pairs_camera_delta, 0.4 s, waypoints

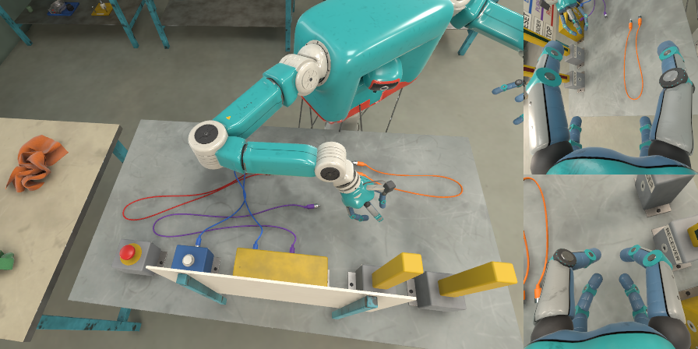R 290 94 756, 64 57 51, -74 63 22, 37, tips 0 -25 123, 24 0 123, 0 25 123, -25 0 123. L 630 -157 710, -71 56 43, -33 -80 50, 126, tips 0 73 123, 73 0 123, 0 -73 123, -73 0 123. Base. Camera 860, -7 -48 -87

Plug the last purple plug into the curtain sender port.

R: position x=-86 y=-30 z=+36 rotation rx=-0.8 ry=-10.2 rz=-15.3 thumb thumb_x=+0 thumb_y=+0 thumb_z=+0 index index_x=+0 index_y=+0 index_z=+0 middle middle_x=+0 middle_y=+0 middle_z=+0 ring ring_x=+0 ring_y=+0 ring_z=+0 | L: position x=+1 y=-1 z=+0 | base forward=+0 left=+0 turn_left=+0.0
